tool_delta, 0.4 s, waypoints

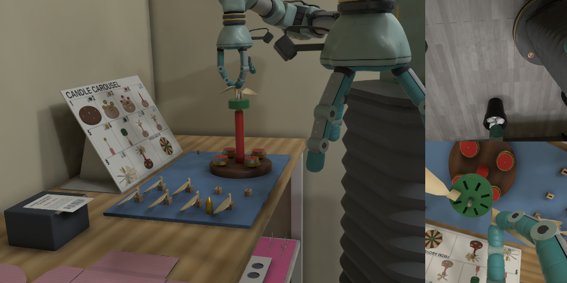R 57 129 1234, 0 100 -1, -46 -1 -89, 75, tips 0 -119 120, 8 4 147, -7 4 147. L 168 134 522, 0 100 0, -15 0 99, 142, tips 0 82 147, 71 -41 147, -71 -41 147. Base. Camera 389, -1 23 97, 100 4 0

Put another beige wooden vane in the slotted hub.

R490484506501500502485t500499499i493498497m506499498 L500500500 B500500500
